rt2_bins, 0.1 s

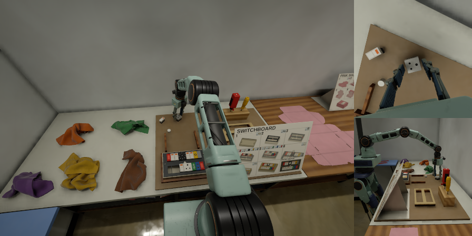R 712 63 58, 7 5 -100, 64 -77 0, 58. Base. Camera 0 129 780, 69 -5 -73, -8 -100 0

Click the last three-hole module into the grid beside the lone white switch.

0 128 128 128 128 128 128 189 128 128 128
